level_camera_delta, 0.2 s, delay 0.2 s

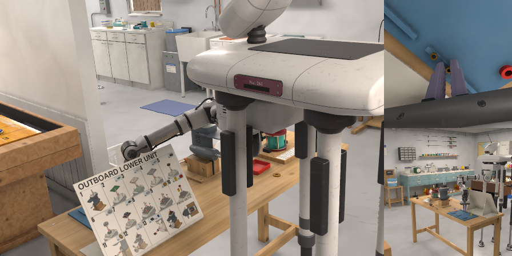R -278 828 1511, -1 100 0, -24 0 97, 9. Base. Camera 858, -2 33 94, 100 7 0

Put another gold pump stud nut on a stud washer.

R505479506500500500497 B500500500
